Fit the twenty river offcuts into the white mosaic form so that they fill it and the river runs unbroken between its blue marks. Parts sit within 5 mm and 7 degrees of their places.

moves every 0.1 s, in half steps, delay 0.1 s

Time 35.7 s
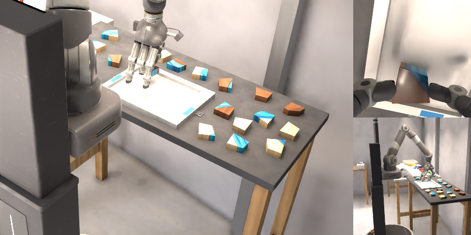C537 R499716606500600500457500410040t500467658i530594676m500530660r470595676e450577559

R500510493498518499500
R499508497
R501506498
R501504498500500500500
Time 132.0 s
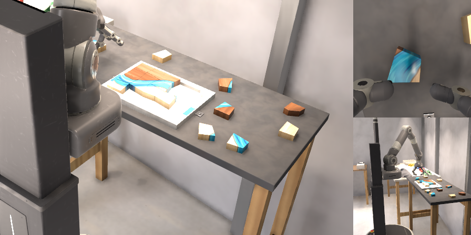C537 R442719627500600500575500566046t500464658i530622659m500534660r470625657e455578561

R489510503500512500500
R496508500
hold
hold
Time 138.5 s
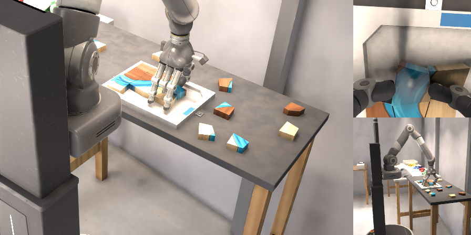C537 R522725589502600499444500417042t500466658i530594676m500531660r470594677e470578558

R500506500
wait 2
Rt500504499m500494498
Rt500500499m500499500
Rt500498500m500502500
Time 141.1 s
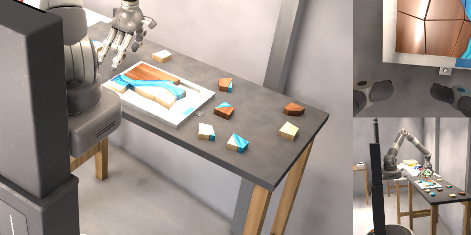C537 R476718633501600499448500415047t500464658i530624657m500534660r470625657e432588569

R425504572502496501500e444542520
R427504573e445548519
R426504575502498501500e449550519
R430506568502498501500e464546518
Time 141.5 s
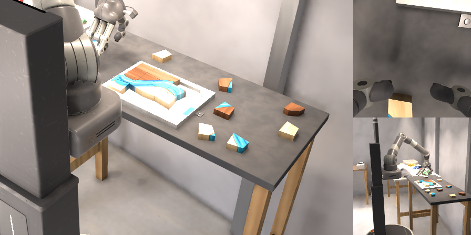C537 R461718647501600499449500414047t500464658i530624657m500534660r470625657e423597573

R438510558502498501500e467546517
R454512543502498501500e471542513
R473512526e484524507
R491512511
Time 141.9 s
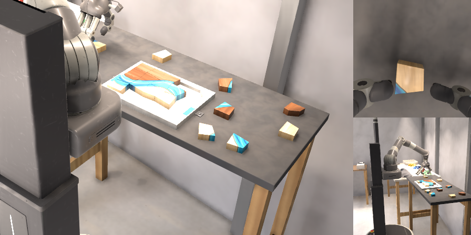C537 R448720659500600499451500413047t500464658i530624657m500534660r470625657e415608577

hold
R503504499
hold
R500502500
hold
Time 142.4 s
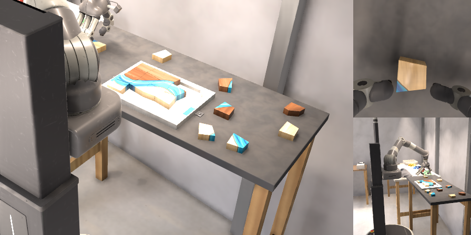C537 R448720660500600500450500413047t500464658i530624657m500534660r470625657e414609578

R503502499
R503508499
R501516498500498500500
R500522500
R500526500
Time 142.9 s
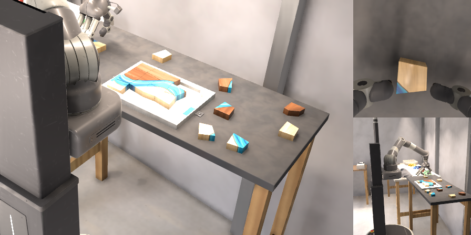C537 R448723660500600500451500413047t500464658i530624657m500534660r470625657e414611578

R500526500
R498522499
R500516500m500498499
R498510499t500502499i500498502m500495498r500498502
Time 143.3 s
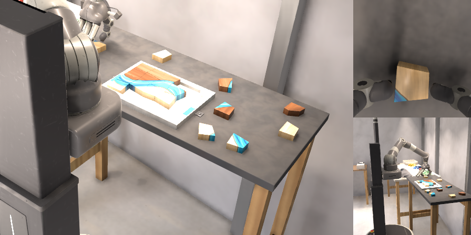C537 R448727660500600500451500413047t500464658i530624657m500534660r470625657e414613579

R498506499t500501500i500500499m500498499r500499500
Rt500503499i500498501m500495499r500498502
R500502500t500500501i500501499m500500501r500501499
Rt500501500i500502499m500497500r500501499
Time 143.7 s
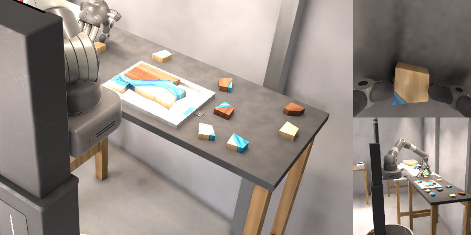C537 R448728660500600500451500413043t500465658i530621660m500531659r470621660e414613580

Rt500502500i500506495m500501501r500503497
Rt500504499i500503497m500497500r500502498
Rt500505499i500498501m500496499r500500499
Ri500495504r500498501
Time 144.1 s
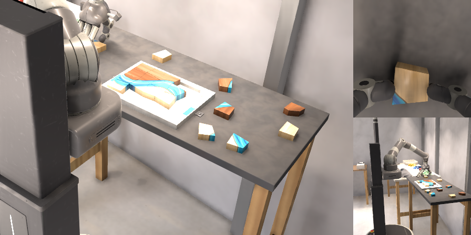C537 R448728660500600500451500413041t500466658i530624658m500530660r470621661e414613580

R500498500t500505498i500492506m500494498r500498502
R500494500i500492506m500493498r500499501
R501482498t500506498i500492506r500499500
R503470495i500492505m500491497r500498501
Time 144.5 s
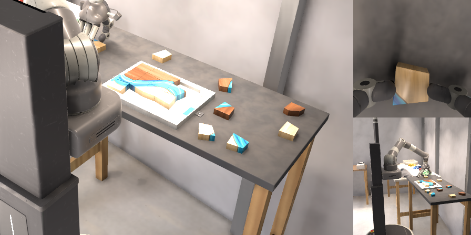C537 R448727660500600500451500413040t500467658i530615665m500530660r470615665e414612579

R511462481t500507497i500492505m500490496r500497502
R519460465500502500500i500492505m500489496r500492505
R529466438500504500500i500492505r500492505
R539476418500504500500t500507497i500492505r500492505
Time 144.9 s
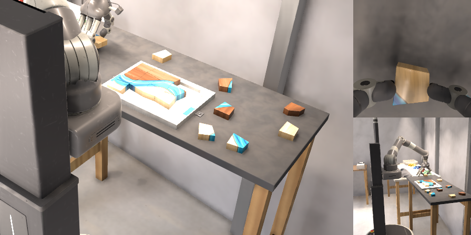C537 R450719656500600500451500413040t500467658i530606670m500530660r470611668e414606575

R548488407499504502500i500492504r500492504
R549498406497506501500
R547502405498506499500i500496502r500494503
R545502404498504499500r500494503
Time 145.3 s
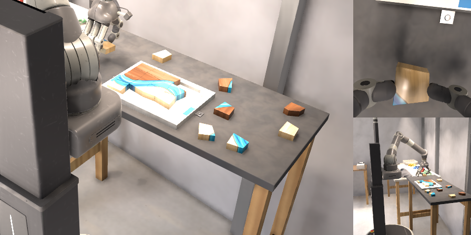C537 R461716634500600501447500415040t500467658i530597675m500530660r470600674e416591564

R548502403498504499500
R549502406498506499500
R547502405498506499500
R547502405497506501500
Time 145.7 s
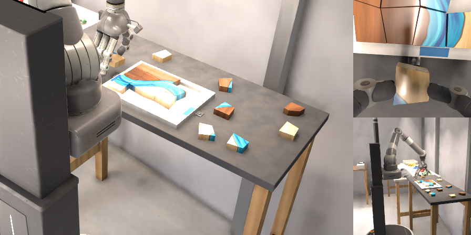C537 R471716613500600501444501417040t500467658i530595676m500530660r470595676e421581557

R547504405497506501500
R548504407498504499500
R541506415498504499500
R536510428498504499500
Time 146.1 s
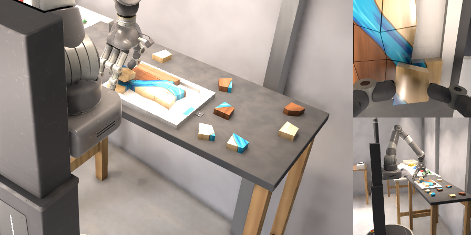C537 R480716594500600501441500419040t500467658i530595676m500530660r470595676e427576552

R525512454
R512512479498502499500
R504510493
R501506498
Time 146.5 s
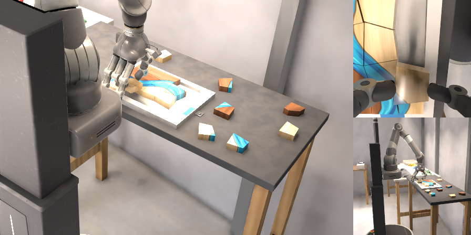C537 R486718583500600500440500420040t500467658i530595676m500530660r470595676e432574551

hold
hold
R499506502494500494500
R499508502490500489500
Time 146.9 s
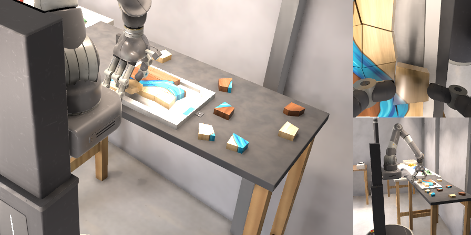C537 R486718583501600499439500420040t500467658i530595676m500530660r470595676e432574551

R499512502493500491500
R500516500
R502516504
R499514509
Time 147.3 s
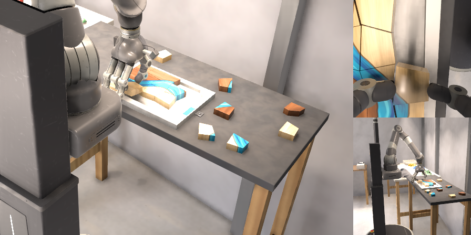C537 R486721583505600495439499421040t500467658i530595676m500530660r470595676e426578554

R498514508
R501514503
R500512500t500507498i500499500m500488495
R498512499
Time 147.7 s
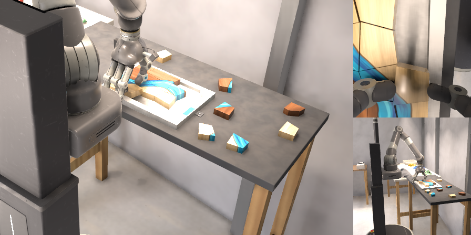C537 R486723584505600495439499421040t500467658i530595676m500530660r470595676e427579557

R498510499
hold
R503504499
hold
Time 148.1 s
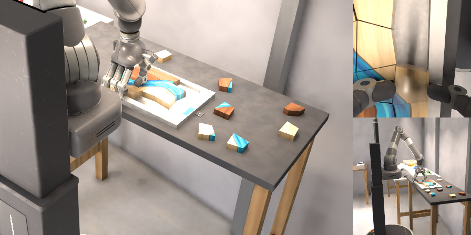C537 R486725584505600495439500420040t500467659i530594676m500529660r470595676e427580558

R500502500
hold
Rt500506498m500491497
Rt500502499m500497499
Rt500499500m500501500
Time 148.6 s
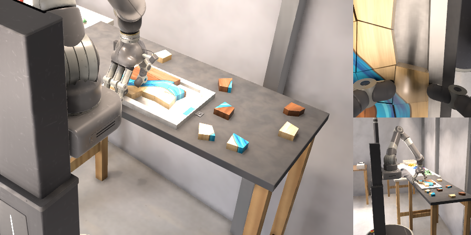C537 R486725584505600495439500420040t500467659i530594676m500530660r470595676e427580558

Rt500497500m500502500
Rt500496500m500504500
Rt500496500i500507497m500504500r500507497
Rt500498499i500518490r500517491
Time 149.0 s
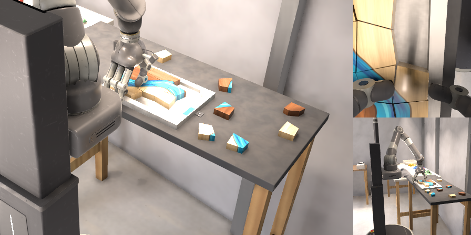C537 R486725584505600495439500420045t500464659i530594676m500532660r470595676e427580558

R500498500i500520489r500522486
R501490498t500500499i500518488r500519487
R505484499500494500500i500514490r500512491
R514480496500486500500i500506495r500508493
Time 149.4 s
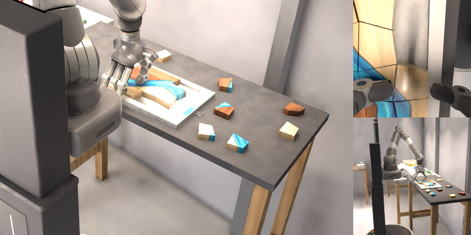C537 R486722584505600495441500419048t500463658i530617664m500534660r470620661e427579556

R533478492500464500500i500504497
R553482485500442500500i500505496r500503497
R567490481501430503500i500505496r500502498
R572496480501422503500
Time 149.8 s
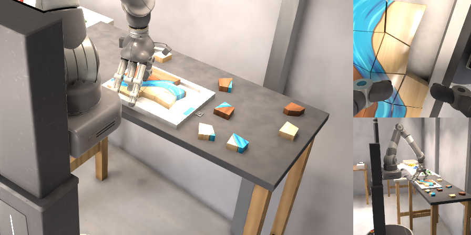C537 R496718581506600498477499403048t500463658i530622659m500534660r470624657e440573551

R572498480500422500500
R571500479500424500500
R568502480500426500500
R569502481500426500500
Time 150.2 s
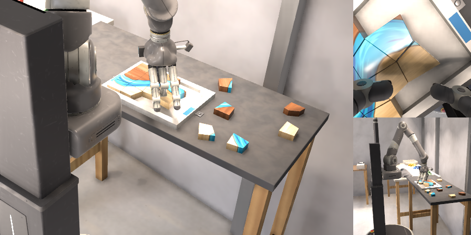C537 R510718577505600501528500404048t500463658i530624657m500534660r470624657e453570549

R569502481499424502500
R573502478499422502500
R576504478500420500500
R576502478500418500500
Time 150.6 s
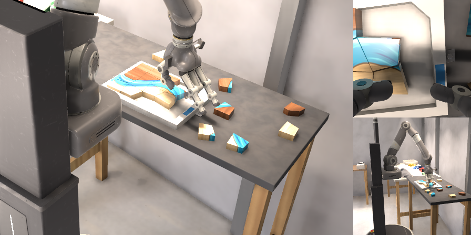C537 R526718573503600503577500436048t500463658i530624657m500534660r470624657e469570546

R576502478500416500500
R579502477498414499500
R581502476498412499500
R582502479497412501500
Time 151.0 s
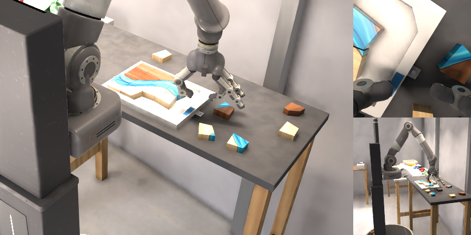C537 R543718568501600503600499497048t500463658i530625657m500534660r470624657e484572542

R582502479500412500500
R581502476500412500500
R581502476498410499500
R582502479499410497500
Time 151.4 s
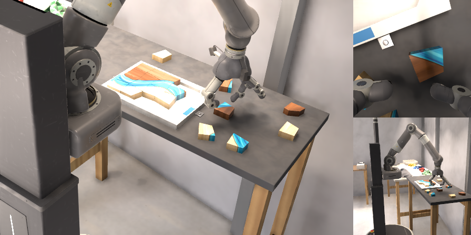C537 R561718563498600502579500561048t500463658i530625657m500534660r470624657e499577537

R580502478501412498500
R581502476501410498500
R583502477499410497500
R582502479499412497500
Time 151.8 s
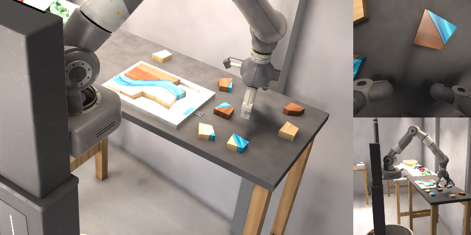C537 R580718558498600501521500598048t500463658i530625657m500534660r470624657e512583530

R579502480501412498500
R581504476501410498500
R581504476502410497500
R575508479502418497500
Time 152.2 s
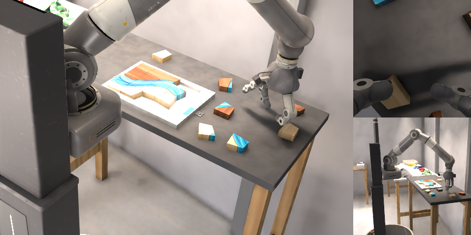C537 R598718553499600500454500589048t500463658i530625657m500534660r470624657e523591523

R564510482501430498500
R544512489499450497500
R525512494499472497500
R508510498501488498500
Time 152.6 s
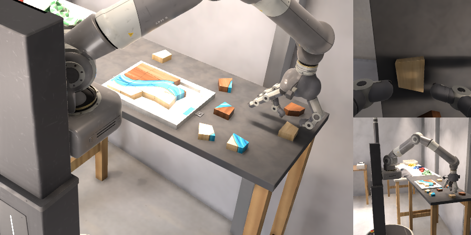C537 R610720550500600500419500559048t500463658i530625657m500534660r470624657e532600517

R503506499
R500504500
hold
R499502502
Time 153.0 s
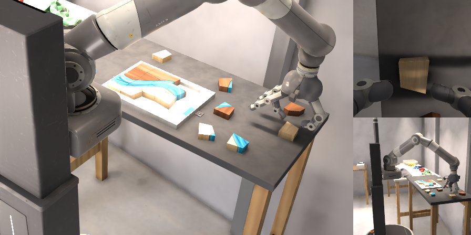C537 R611721549500600500417500556048t500463658i530625657m500534660r470624657e533601516

hold
hold
R499508502500498500500
R498516503500494500500
R498524503499492502500
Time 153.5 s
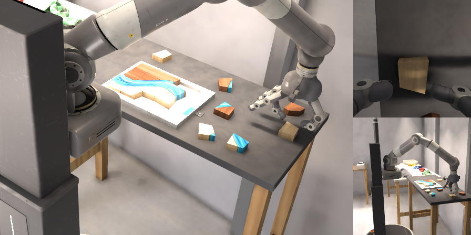C537 R611721550500600500417500555048t500463658i530625657m500534660r470624657e533601517

R499528502
R500526500500498500500
R500520500t500501500m500498500
R498514499m500498499
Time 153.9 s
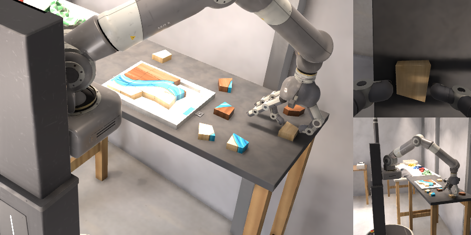C537 R611727550499600500415500552048t500463658i530625657m500534660r470624657e535604517

R500508500m500499500
R500504500t500504500m500495500
hold
R500502500m500495500
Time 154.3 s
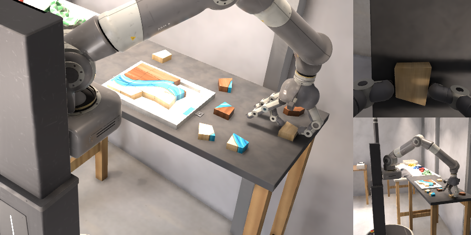C537 R610728550500600500415500552041t500466658i530625657m500530660r470624657e535605517

Rt500503500m500499500
Rt500503499i500499501m500497499r500499501
Rt500505498i500495505m500493497r500495504
Rt500507498i500493506m500490496r500493506
Ri500492507r500492506
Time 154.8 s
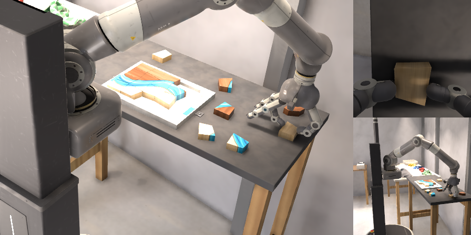C537 R611728550500600500415500552038t500467658i530622659m500529660r470622659e535605517

R500500500i500491507m500489496r500492506
R500496500i500493505r500492506
R500486500t500507497i500494504r500492505
R497474501500502500500i500496503r500492505
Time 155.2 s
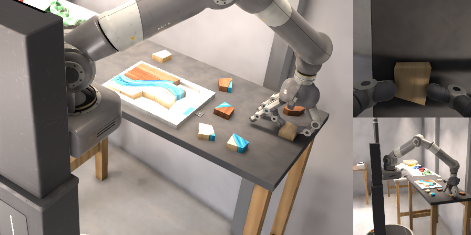C537 R611726550500600500415500552038t500468658i530610669m500528660r470611667e535604517

R489464503500512500500i500495503r500492505
R478460506500526500500r500492504
R461464507500544500500i500498501r500492504
R446474512500562500500i500497501r500493504
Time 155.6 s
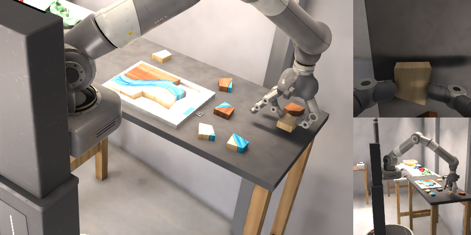C537 R607719551500600500423500564038t500468658i530605672m500528660r470602672e531599517

R438486514499574502500
R433494516499578502500i500496502r500495503
R434500514499580502500i500494503
R434502514499580502500
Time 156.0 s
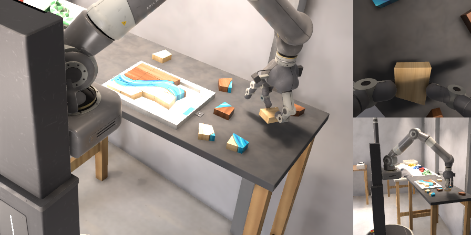C537 R593716554500600500470500595038t500468658i530602673m500528660r470596676e522589522

R433502516500580500500
R431502515500580500500i500496501
R431500515499578502500
R433502516499578502500
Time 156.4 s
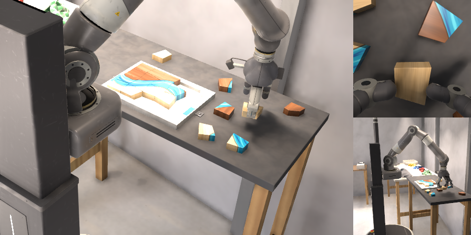C537 R578716557500600500531500595038t500468658i530596676m500528660r470595676e512582528

R433502516499580502500
R433502516499580502500
R433502516500580500500
R433502516500578500500
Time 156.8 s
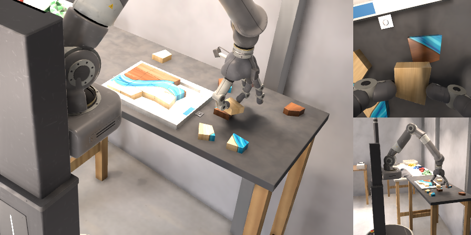C537 R561716561500600500585500553038t500468658i530595676m500528660r470595676e498576536

R433500516499578502500
R433502516499580502500
R433502516500580500500
R433502516500580500500e440484518
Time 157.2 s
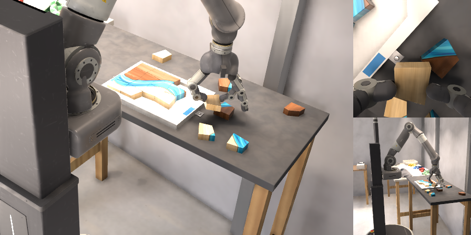C537 R548716564500600500600500503038t500468658i530595676m500528660r470595676e490573539

R433502516500580500500
R433504516499578502500
R432502513499578502500
R434502514500580500500
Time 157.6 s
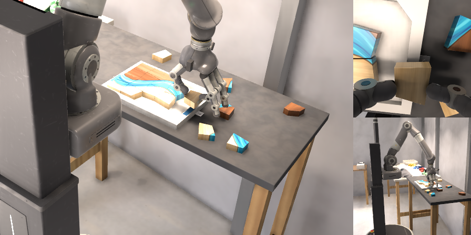C537 R533716568500600500583500445038t500468658i530595676m500528660r470595676e478571543

R433502516500580500500
R433502516500580500500
R433502516500580500500
R433502516499580502500
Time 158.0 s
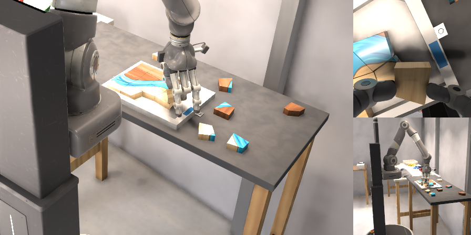C537 R518716571500600500535500406038t500468658i530595676m500528660r470595676e466569545

R434504514499578502500
R434504514500578500500
R439506513500572500500
R446510512500564500500
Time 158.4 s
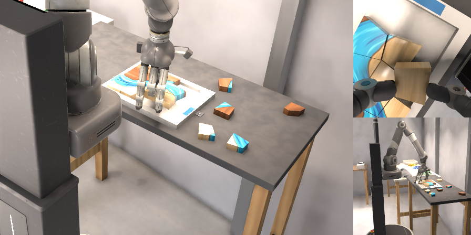C537 R502716574500600500470500405038t500468658i530595676m500528660r470595676e450568546

R464512509499546502500
R481512505499524502500
R492510502500510500500
hold
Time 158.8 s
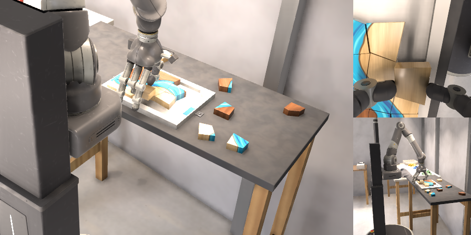C537 R496718576500600500449500414038t500468658i530595676m500528660r470595676e445570548

hold
hold
R501508498502498504500
R501512498504498505500
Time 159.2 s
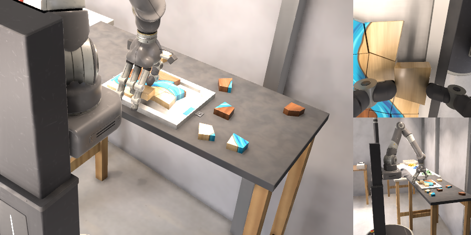C537 R496718576499600500449500414038t500468658i530595676m500528660r470595676e446570548

R503514499
R500514500502500501500
R500516504
R501516505
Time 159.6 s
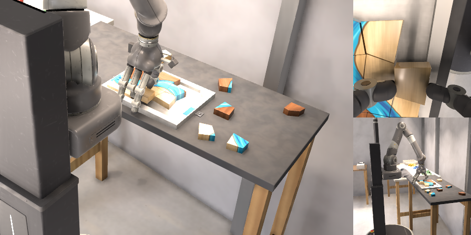C537 R496721576498600502449501414038t500468658i530595676m500528660r470595676e449571550

R502514504
R502512501
R500514500
R500514500
